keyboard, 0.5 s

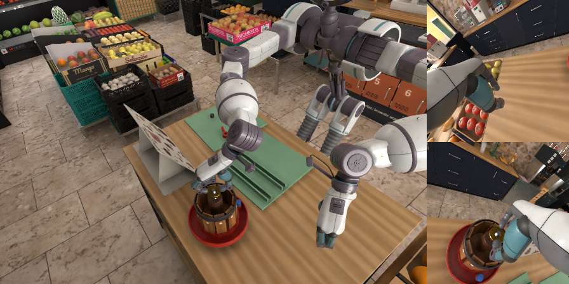R -74 738 539, -1 100 -1, -100 -1 -8, 22, tips 25 28 134, 25 86 135, 9 56 79. L 250 762 370, 0 100 0, 38 0 93, 12, tips 21 -35 153, 23 -81 155, 8 -54 92. Base. Camera 1806, -7 68 73, 99 10 0

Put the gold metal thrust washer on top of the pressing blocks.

R> f23 w1 x15 L> x1
